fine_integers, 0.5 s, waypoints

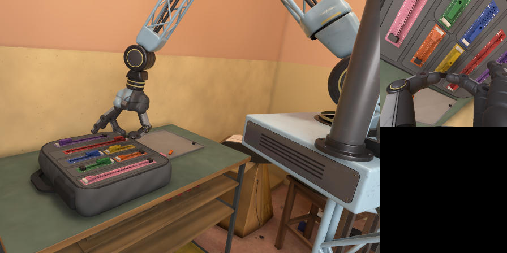R 549 439 856, 8 12 -99, 54 83 15, 10, tips 0 -19 157, 30 106 170, 0 15 160, -30 105 171. Base. Camera -307 629 1184, 85 -44 -30, -43 -90 9
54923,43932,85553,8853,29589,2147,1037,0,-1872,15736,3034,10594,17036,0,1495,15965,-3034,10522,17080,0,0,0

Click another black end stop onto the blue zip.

50207,58137,85509,15741,26235,1972,0,0,-1731,15692,3034,10681,16994,0,1234,15817,-3034,10530,17055,20,2,0
